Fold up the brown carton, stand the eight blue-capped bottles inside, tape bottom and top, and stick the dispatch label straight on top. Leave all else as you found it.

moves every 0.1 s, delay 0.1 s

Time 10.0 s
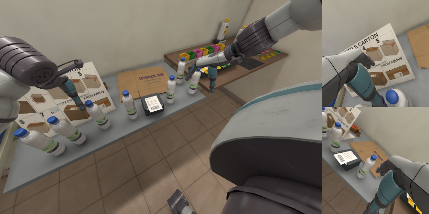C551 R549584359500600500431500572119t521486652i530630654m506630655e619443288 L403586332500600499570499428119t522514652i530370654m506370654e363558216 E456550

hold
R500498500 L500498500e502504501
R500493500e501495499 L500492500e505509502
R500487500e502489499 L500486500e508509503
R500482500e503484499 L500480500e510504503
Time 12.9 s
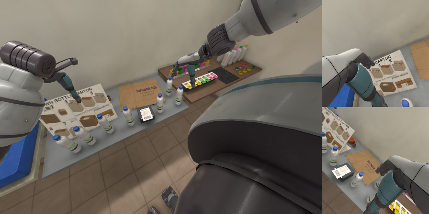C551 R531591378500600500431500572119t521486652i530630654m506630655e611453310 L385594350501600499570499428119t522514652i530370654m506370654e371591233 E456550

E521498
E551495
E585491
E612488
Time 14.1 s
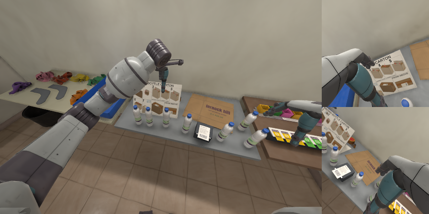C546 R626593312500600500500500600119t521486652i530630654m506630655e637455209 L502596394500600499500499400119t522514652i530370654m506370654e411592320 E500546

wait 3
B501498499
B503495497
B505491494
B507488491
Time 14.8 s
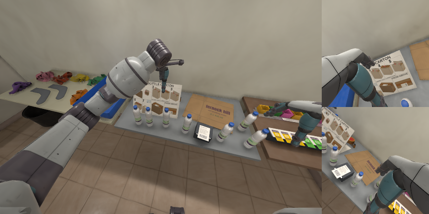C546 R627593312500600501500499600119t521486652i530630654m506630655e637455209 L502595394500600499500499400119t522514652i530370654m506370654e412592321 E500546

B509484489
B510481487
B512478484
B514475482
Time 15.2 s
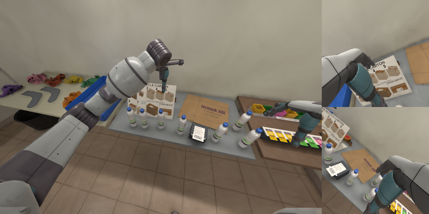C546 R626593312500600501500499600119t521486652i530630654m506630655e637455208 L502596394500600499500499400119t522514652i530370654m506370654e411592320 E500546

B515472481
B516469479
B518467477
B519465476
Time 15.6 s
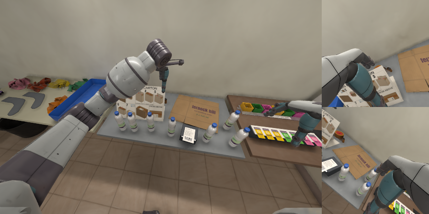C546 R627593312500600501500499600119t521486652i530630654m506630655e637455208 L502596394500600499500499400119t522514652i530370654m506370654e411592320 E500546

B520464475
B520462474
L500500500 B521461473
B521461473
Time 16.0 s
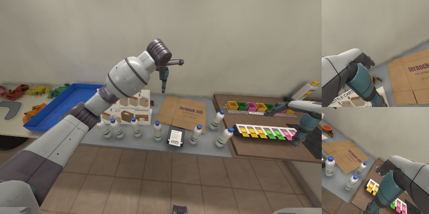C546 R626593312500600501500499600119t521486652i530630654m506630655e637455208 L502596394500600499500499400119t522514652i530370654m506370654e411592320 E500546

B521461473
B521460473
B521460473
B520462473
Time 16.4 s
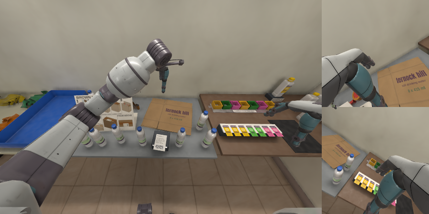C547 R626593312500600501500499600119t521486652i530630654m506630655e637455208 L502596394500600499500499400119t522514652i530370654m506370654e411592320 E500546

B520463474
B519464475
B519465477
B518468478
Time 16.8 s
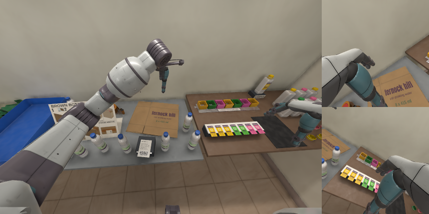C547 R626593312500600501500499600119t521486652i530630654m506630655e637455208 L502596394500600499500499400119t522514652i530370654m506370654e411592320 E500546

B516470479
B514473481
B513475483
B512478485
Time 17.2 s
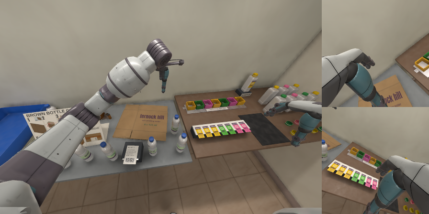C547 R626593312499600500500500600119t521486652i530630654m506630655e636455208 L502596394500600499500499400119t522514652i530370654m506370654e411592320 E500546

B511482487
B509485489
B506488492
B504492495
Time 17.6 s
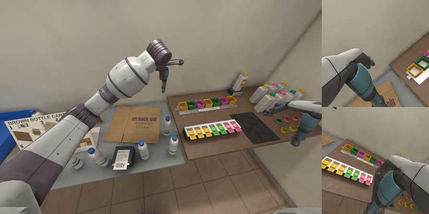C547 R626593312499600501500499600119t521486652i530630654m506630655e636455208 L502596394500600499500499400119t522514652i530370654m506370654e411592320 E500546

B502496497
hold
hold
hold
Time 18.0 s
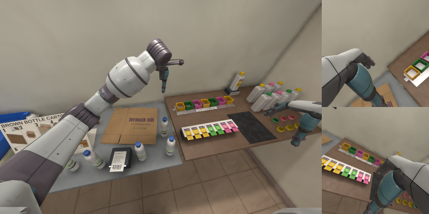C546 R626593312499600501500499600119t521486652i530630654m506630655e636455209 L502596394500600499500499400119t522514652i530370654m506370654e411592321 E500546

hold
hold
hold
hold
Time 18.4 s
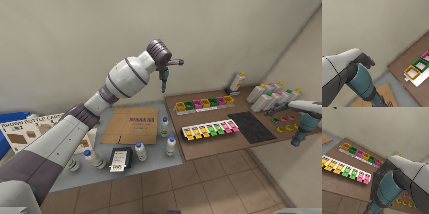C546 R626593312500600501500499600119t521486652i530630654m506630655e637455208 L502596394500600499500499400119t522514652i530370654m506370654e411592320 E500546

hold
hold
hold
Li502500500m501500500
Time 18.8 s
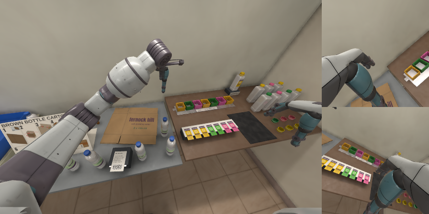C546 R626593312500600501500499600119t521486652i530630654m506630655e637455209 L502596394500600499500499400119t522514652i530370654m506370654e411592320 E500546

Li503500500m502500500
Li503500500m503500500
hold
hold
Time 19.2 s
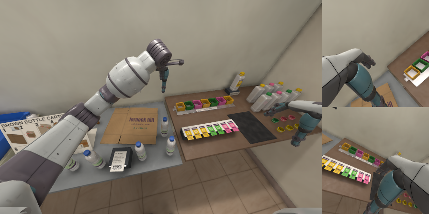C546 R626593312500600501500499600119t521486652i530630654m506630655e637455209 L502596394500600499500499400119t522514652i533371654m509370654e411592320 E500546

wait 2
L501505495500503500500t500499500i500504501m500501500
L501510488500507500500t500496501i500508501m500505500
L502519479500512500500t500493501i500510500m500508500
L503525471500517500500t500490501i500510500m500510500
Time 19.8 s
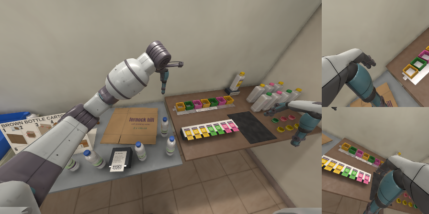C546 R626593312500600501500499600119t521486652i530630654m506630655e637455208 L502598392500600499495499400118t522512652i533375655m509372654e409594319 E500546

L503531464500521500500t500489500i500509500m500511500
L503533462500523499500t499490500i500510500m500511500
L504535460500524499500t499490500i500510500m500511500
L504535460499524500500t500490500i501510500m500510500e473513475
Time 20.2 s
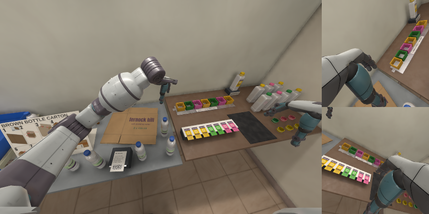C546 R626593312500600501500499600119t521486652i530630654m506630655e637455208 L504610378500600500467500406091t522499653i533389655m509385654e400602310 E500546

L504532463499522500500t500489500i501510500m500510500e476510478
L504528468499520499500t500489500i500511500m500510500
L503522476499515499500t500490500i500511500m500511500
L501514485499509499500t500490500i500505500m500511500
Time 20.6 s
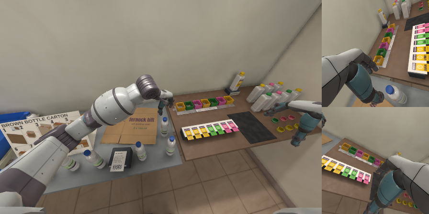C546 R626593312500600501500499600119t521486652i530630654m506630655e637455209 L506624362499600500438500422065t521486653i534402655m509399654e390607300 E500546

L501507492499505499500t500492500i500504500m500505500
Lt500498500m500504500
L500500500500500500500t500497500
L500500501t500497499i500503499m500503499
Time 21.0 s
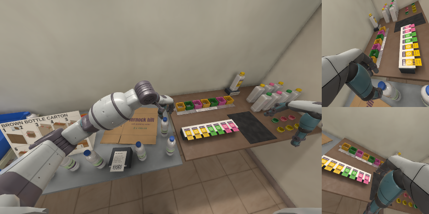C546 R626593312500600501500499600119t521486652i530630654m506630655e637455208 L506627358500600500431500428047t521476653i534410655m509409654e387609297 E500546

Lt500499500i499500500m501500500
L500501500t500499500i500499500
L499504499m500499500
L499509499
L499516499
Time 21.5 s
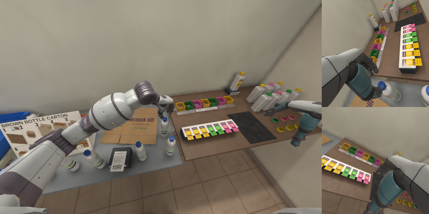C546 R626593312500600501500499600119t521486652i530630654m506630655e637455208 L506628358500600500431500427044t521474653i534410654m510410654e387609297 E500546

L498521499t500499500i500501500m500501500
L498520498t500495500i500504500m500504500
L499515499
L500509500t500496500i500504500m500504500
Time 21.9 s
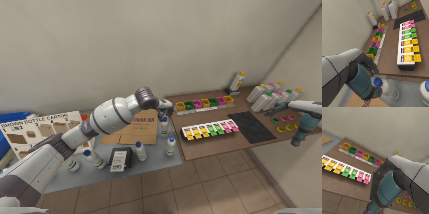C546 R626593312500600501500499600119t521486652i530630654m506630655e637455208 L506636357500600500431500427041t521472653i534411654m509411654e386612293 E500546

L500506500t500497500i500504500m500504500
Lt500497500i500504500m500504500
Lt500496500i500504500m500504500
Lt500496500i500504500m500504500
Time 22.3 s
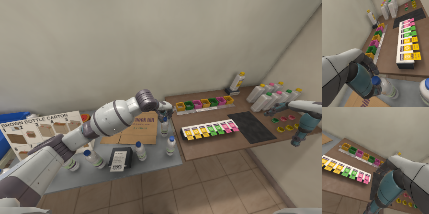C546 R626593312500600501500499600119t521486652i530630654m506630655e637455208 L505639357500600500431500427031t521468653i534416654m509416654e386613292 E500546

Lt500496500i500504500m500504500
Lt500496500i500504500m500504500
Lt500496500i500505500m500499500
Lt500499500i500501500m500501500
